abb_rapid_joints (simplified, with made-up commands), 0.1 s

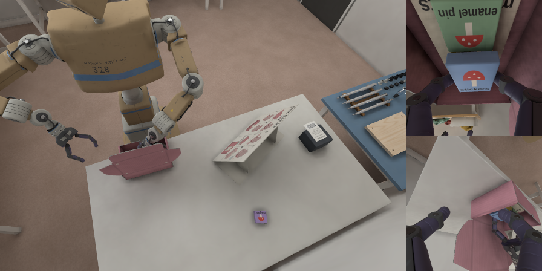R joints 71 67 -85 131 -48 -22 6, 371 -227 141, 41 42 -81, -71 70 0, 72, tips 0 -45 146, 0 44 147. L joints 74 11 -94 71 -48 5 -33, 425 -14 60, 1 -56 -83, 100 2 0, 52, tips 0 34 146, 0 -34 146. Torso joints 520. Base. Camera 892 170 1023, -46 15 -88, 28 96 2
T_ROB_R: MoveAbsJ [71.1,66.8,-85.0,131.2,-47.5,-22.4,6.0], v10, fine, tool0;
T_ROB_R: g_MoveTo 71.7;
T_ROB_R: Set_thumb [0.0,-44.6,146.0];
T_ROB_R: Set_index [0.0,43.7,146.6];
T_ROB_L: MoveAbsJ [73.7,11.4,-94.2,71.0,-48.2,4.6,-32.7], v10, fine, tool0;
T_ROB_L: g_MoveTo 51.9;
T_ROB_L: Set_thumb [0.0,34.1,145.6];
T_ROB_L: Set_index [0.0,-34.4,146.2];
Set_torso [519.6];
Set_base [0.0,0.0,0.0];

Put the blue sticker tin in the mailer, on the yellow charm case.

T_ROB_R: g_MoveTo 71.6;
T_ROB_R: Set_thumb [0.0,-44.4,146.0];
T_ROB_R: Set_index [0.0,43.8,146.5];
T_ROB_L: MoveAbsJ [73.4,11.3,-94.3,70.8,-47.9,4.4,-32.8], v20, fine, tool0;
T_ROB_L: g_MoveTo 37.3;
T_ROB_L: Set_thumb [0.0,15.6,140.8];
T_ROB_L: Set_index [0.0,-6.3,138.2];
Set_base [0.0,-0.1,0.0];
